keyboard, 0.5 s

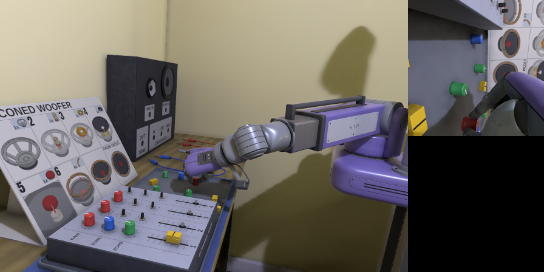R -2 294 728, -5 70 72, -100 2 -9, 0, tips 14 35 122, 17 61 122, 7 33 78, -8 29 71, -16 30 62. Camera 332, 2 22 98, 100 -7 0

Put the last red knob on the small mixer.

> a29 r35 s26 q28 thumb 1 -5 3 index -1 8 3 middle 0 -1 -5 ring 0 -1 -4 little 0 1 -3
